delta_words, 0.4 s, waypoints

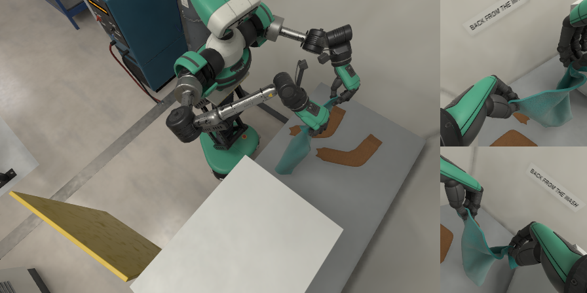R 283 650 362, 17 98 6, 88 -12 -46, 0, tips 17 45 122, 19 59 125, 4 55 124, -12 52 122, -27 54 110. L 393 678 472, -11 98 -19, -70 6 71, 0, tips 14 -39 125, 22 -51 126, 3 -48 126, -12 -47 122, -28 -49 110. Base. Camera 1993, -5 91 40, 100 5 0

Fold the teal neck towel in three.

R left 4 down 20 near 5 tipaway 2 cw 1 tipright 5 open 1t499491502i502499500m500504501r500507500l500506500 L right 5 up 26 away 21 tipaway 7 cw 5 tipright 13t509453471i496526486m503515491r500499500l500500500 B500500500
